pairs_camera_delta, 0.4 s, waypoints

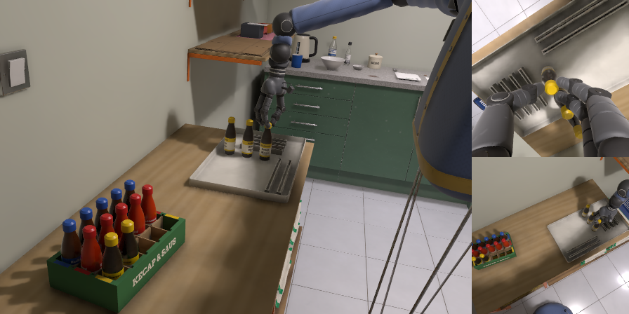R 128 -137 1624, -13 93 34, -73 14 -67, 20, tips 0 -22 176, 15 20 178, -15 20 178. Base. Camera 663, 7 -92 -39

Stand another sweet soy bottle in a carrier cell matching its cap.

position x=+1 y=+3 z=+1 rotation rx=+0.0 ry=+0.0 rz=+0.1 grip=-19 thumb thumb_x=+0 thumb_y=+14 thumb_z=-5 index index_x=+0 index_y=-11 index_z=-4 middle middle_x=+0 middle_y=-12 middle_z=-4 | base forward=+0 left=+0 turn_left=+0.0
